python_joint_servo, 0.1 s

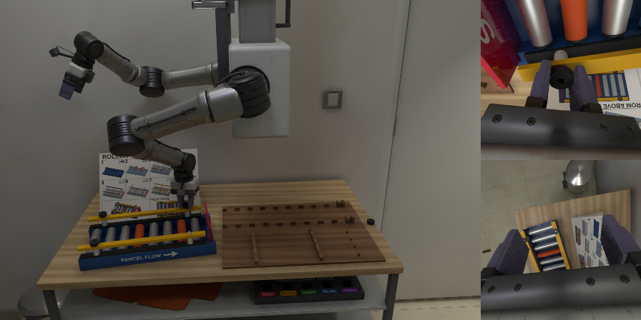R joints 77 18 -52 90 48 -107 52, 635 -91 540, 50 0 -87, 0 -100 0, 94. L joints 75 -4 -131 105 61 -59 -159, 270 -54 104, 0 0 -100, 98 -21 0, 27. Torso joints 520. Base. Camera 95 1270 810, -2 -93 -37, -100 4 -3
right.servo_j([1.349, 0.308, -0.904, 1.570, 0.831, -1.869, 0.904])
right.gripper.move(0.094)
left.servo_j([1.302, -0.063, -2.279, 1.838, 1.060, -1.021, -2.780])
left.gripper.move(0.027)
torso.move(0.520)
base.move(0.000, 0.000, 0.000)

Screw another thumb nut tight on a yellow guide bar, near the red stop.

left.servo_j([1.306, -0.067, -2.286, 1.837, 1.061, -1.014, -2.814])
left.gripper.move(0.037)
